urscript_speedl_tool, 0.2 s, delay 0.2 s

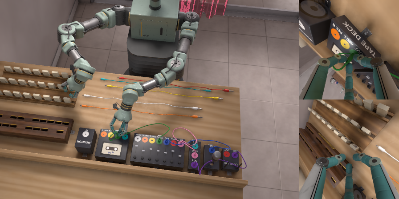R -418 1354 820, -53 85 4, 85 53 -5, 22, tips 0 -19 147, 17 9 146, -16 9 147. L -149 1428 608, -29 76 -59, 35 66 67, 17, tips 0 21 147, 13 -8 145, -12 -7 144. Base. Camera 1511, 1 87 50, 100 -1 0

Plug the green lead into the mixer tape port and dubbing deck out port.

speedl(in_tool([0.000, 0.000, 0.000, 0.00, 0.00, 0.00]), a=5) # right
rq_move(216) # right
set_thumb([0.000, 0.000, 0.000]) # right
set_index([0.000, 0.000, 0.000]) # right
set_middle([0.000, 0.000, 0.000]) # right
speedl(in_tool([0.000, 0.000, 0.000, 0.00, 0.00, 0.00]), a=5) # left
rq_move(235) # left
set_thumb([0.000, 0.000, 0.000]) # left
set_index([-0.015, 0.006, -0.015]) # left
set_middle([0.020, 0.010, -0.025]) # left
set_base([0.000, 0.000, 0.00])
